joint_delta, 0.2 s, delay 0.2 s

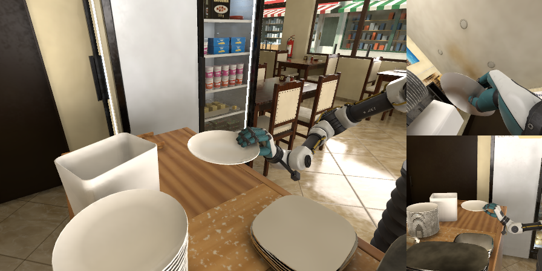R joints -17 51 109 66 49 -38, 479 -450 162, 98 -20 5, -1 19 98, 0, tips 15 40 124, 21 56 124, 5 54 125, -12 54 122, -27 61 109. Torso joints 333. Camera 917 -7 483, -50 -76 -42, -83 55 -1

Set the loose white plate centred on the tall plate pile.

R689397364192368796499t502530485i499487495m500493497r500497498l499499500
